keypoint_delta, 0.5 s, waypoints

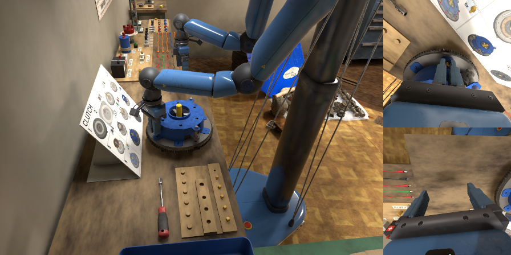R -40 577 1200, 1 100 0, 30 0 -96, 94. L -132 632 769, 1 100 -1, -67 1 74, 12. Base. Camera 742, 1 63 78, 100 -1 0

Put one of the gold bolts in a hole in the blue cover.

R501500499 L501503500506500492491501509 B500500500
